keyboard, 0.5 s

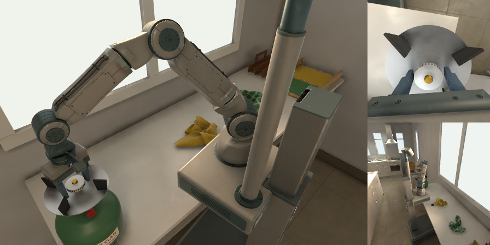R -322 599 459, -1 100 0, -56 0 -83, 64. Base. Camera 1650, 0 62 78, 100 1 0

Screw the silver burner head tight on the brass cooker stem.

> e27 x24
